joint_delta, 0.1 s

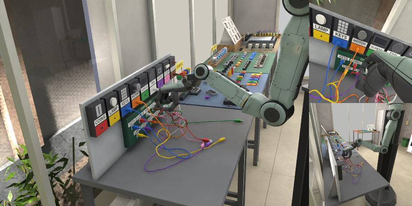R joints 61 3 112 22 -66 -3, 440 -420 1018, 37 1 -93, 58 -78 23, 0, tips 23 46 128, 26 62 131, 8 54 76, -13 52 67. Torso joints 778. Base. Camera 825 767 1550, -26 -89 -36, -95 31 -8

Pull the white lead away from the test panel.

R485505482451461517501t500509496i500491494m500500501r500500500
